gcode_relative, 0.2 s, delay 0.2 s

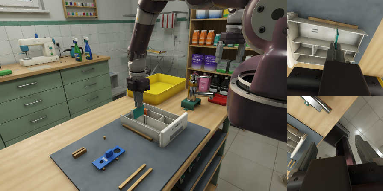R 267 -334 307, 1 0 -100, -65 -76 -1, 94. L 514 26 143, -1 1 -100, 100 -1 -1, 3. Base. Camera 59 506 473, 61 -69 -40, -76 -65 -3

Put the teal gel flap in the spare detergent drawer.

T2 G91 G1 X0.0 Y0.0 Z0.0 A0.0 B0.0 C0.0 S0.4
